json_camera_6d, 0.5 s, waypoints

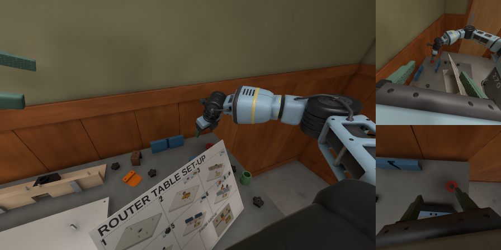R 82 30 700, -12 54 83, 81 -43 39, 78. L -262 -71 216, 74 2 67, 49 65 -57, 110. Base. Camera 592, 0 -82 -57
{"right": {"position": [0.082, 0.030, 0.700], "rotation": [-0.574, -0.721, 0.388, 0.811, -0.434, 0.393], "gripper": 0.078}, "left": {"position": [-0.262, -0.071, 0.216], "rotation": [0.452, -0.756, -0.474, 0.495, 0.655, -0.572], "gripper": 0.110}, "base": [0.000, 0.000, 0.000]}

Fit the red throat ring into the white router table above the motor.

{"right": {"position": [0.145, 0.080, 0.771], "rotation": [-0.182, -0.814, 0.551, 0.980, -0.105, 0.168], "gripper": 0.078}, "left": {"position": [-0.262, -0.071, 0.216], "rotation": [0.452, -0.756, -0.474, 0.495, 0.654, -0.572], "gripper": 0.110}, "base": [0.000, 0.000, 0.000]}
